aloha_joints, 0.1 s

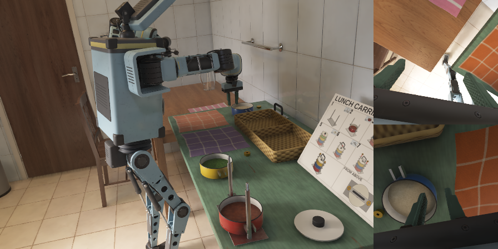R joints 96 9 -109 61 99 -72 -24, 546 -64 949, 0 1 -100, -96 27 0, 34. L joints -24 125 23 119 -69 65 -139, 366 353 1090, 0 0 -100, 0 -100 0, 110. Torso joints 518. Base. Camera -470 -1388 1482, 44 82 -36, 86 -50 -11
[-0.421, 2.188, 0.405, 2.077, -1.197, 1.139, -2.427, 1.00, 1.678, 0.164, -1.894, 1.073, 1.719, -1.265, -0.411, 0.31, 0.518, 0.000, 0.000, 0.000]

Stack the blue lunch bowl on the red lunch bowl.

[-0.421, 2.189, 0.405, 2.078, -1.197, 1.139, -2.424, 1.00, 1.678, 0.166, -1.894, 1.077, 1.719, -1.264, -0.411, 0.31, 0.518, 0.004, 0.010, 0.005]
